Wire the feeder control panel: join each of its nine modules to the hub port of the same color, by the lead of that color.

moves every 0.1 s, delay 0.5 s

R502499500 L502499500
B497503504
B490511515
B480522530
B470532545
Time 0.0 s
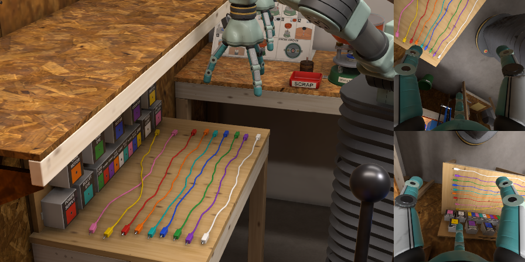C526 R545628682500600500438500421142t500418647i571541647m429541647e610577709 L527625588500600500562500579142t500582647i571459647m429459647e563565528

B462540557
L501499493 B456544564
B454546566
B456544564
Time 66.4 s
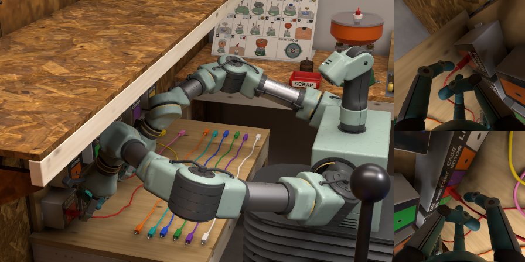C526 R447700614443582504578555470028t500528602i516509647m483510646e526647666 L431699565454587518418451530029t500472602i517490646m483490646e501649499

R552493558503536497500 L550495501498464502500
R552494558503536497500 L550496501498464502500e501472529
R553496559503536497500 L550498501498464502500
R553498559503536497500 L550498501498464502500
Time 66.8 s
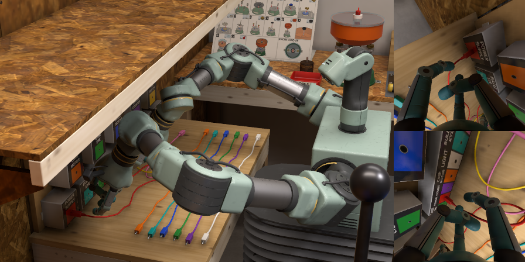C526 R459695626447583519569555452028t500528602i516509647m483510646e532639671 L442695565449586506415449510029t500472602i517490646m483490646e504643498

R553499559503537496500 L551499501499464502500
R552500558503537496500 L550500501499464502500
R551500558503537497500 L550501501499464502500
R551502557503536497500 L548502501498464502500
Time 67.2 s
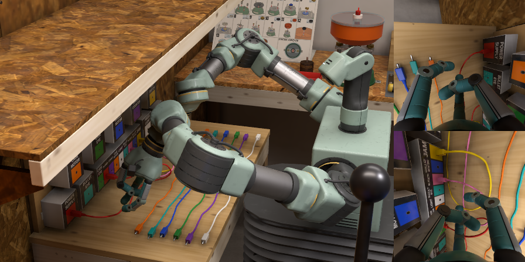C526 R476694645461583540547555431028t500528602i516509647m483509646e539631678 L458694564449585484419447477029t500472602i517490646m483490646e505634506

R548504554502535497500 L545504501498465502500
R543507549502533497500 L539507500498466502500
R533511538502528497500 L528512498499471502500
R522514527502522498500 L518515496499475501500
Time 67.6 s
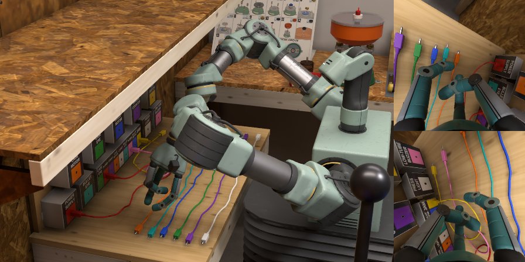C526 R494694665484583554517556419028t500528602i516509647m483509646e546628686 L475694564458583464436444447029t500472602i517490646m483490646e504628517

R512515515502514498500 L508515496500482501500
R505512507501509499500 L503512496500488500500
R502508503 L501507498500494500500
L501503498500497500500
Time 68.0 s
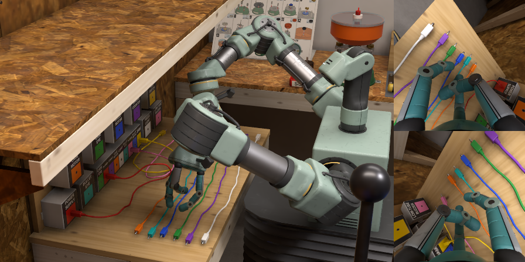C526 R509696682507582557488558419028t500528602i516509647m483509646e553628695 L489696564473581449462442428029t500472602i517490646m483490646e501629526

R501500500
hold
L501499500
hold
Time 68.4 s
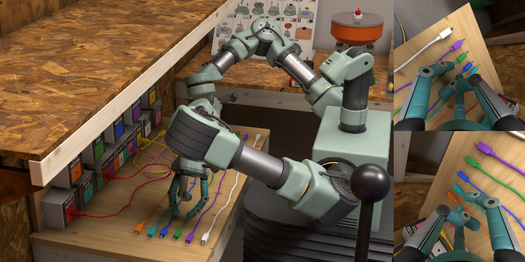C526 R512701686516581557478559422028t500528602i516509647m483509646e552631697 L491701562481581444475441423029t500472602i517490646m483490646e499633528

hold
R502503503 L500503496
R504508506 L498507492
R505514510 L497513488
R506517511 L496516487
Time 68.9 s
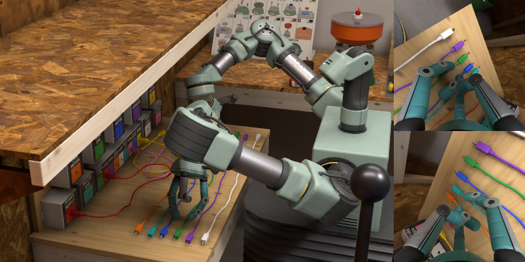C526 R512701686517581557478559422028t500528602i516509647m483509646e552632698 L491701562482581444475441423029t500472602i517490646m483490646e498633528

R505515509 L498515490
R503511506 L499511493
L500505497
Ri501502500 Li500500501
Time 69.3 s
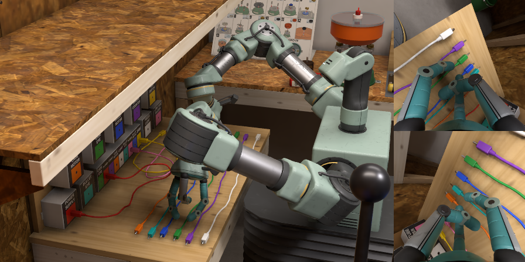C526 R512703687516581557478559422028t500528602i516509647m483509646e552633699 L490703561482581444475441423029t500472602i517490646m483490646e498635526

Ri501504501m499502502 Li500498502m500498501
Ri502505501m499504502 Li501497503m499496502
Ri502507502m498506503 Li501495503m499495503
Ri503509502m497507503 Li503493503m498493503
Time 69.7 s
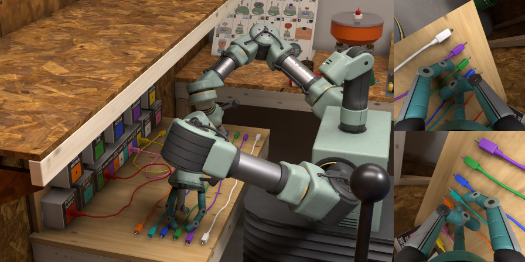C526 R513707690516581557478559422027t500528602i516508646m484509646e552636702 L489707558482581444475441423027t500472602i517491646m484491646e497637524

Ri503510503m496509503 Li484506493m514506495
Li482507490m517507491
hold
Ri500500501m498501500 Li491503495m511503494
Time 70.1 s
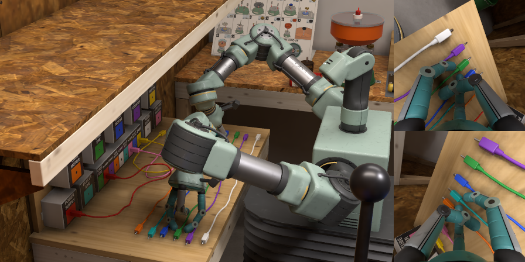C526 R513707690516581557478559422026t500528602i516508646m485508646e552636702 L489707558482581444476441423026t500472602i515492647m484492646e497637524

Ri500501501m497502500 Li491501495m509500496
Ri501501501m496502500
Ri502504502m495504502 Lt500500498i490501495
Ri503506502m495506502
